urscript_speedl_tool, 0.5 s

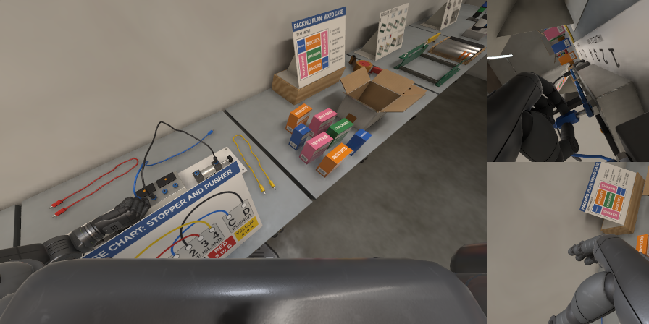R 183 -3 299, -85 7 51, 51 27 82, 96, tips 15 -12 123, 21 106 124, 4 106 125, -13 107 122, -28 104 102. L -362 543 212, 2 27 96, -100 0 2, 1, tips 16 -35 105, 19 -57 108, 6 -45 63, -10 -43 56, -22 -42 51. Base. Head 0 56. Camera 640, 0 84 55, 100 0 0

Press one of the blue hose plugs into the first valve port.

speedl(in_tool([0.000, 0.000, 0.000, 0.00, 0.00, 0.00]), a=5) # right
rq_move(0) # right
set_thumb([0.000, 0.000, 0.000]) # right
set_index([0.000, 0.000, 0.000]) # right
set_middle([0.000, 0.000, 0.000]) # right
set_ring([0.000, 0.000, 0.000]) # right
set_little([0.000, 0.000, 0.000]) # right
speedl(in_tool([0.001, -0.001, 0.006, 0.00, 0.00, 0.00]), a=5) # left
rq_move(255) # left
set_thumb([0.003, 0.000, 0.002]) # left
set_index([0.000, 0.000, 0.000]) # left
set_middle([0.000, 0.000, 0.000]) # left
set_ring([0.000, 0.000, 0.000]) # left
set_little([0.000, 0.000, 0.000]) # left
set_base([0.000, 0.000, 0.000])
set_head([0.00, 0.00])
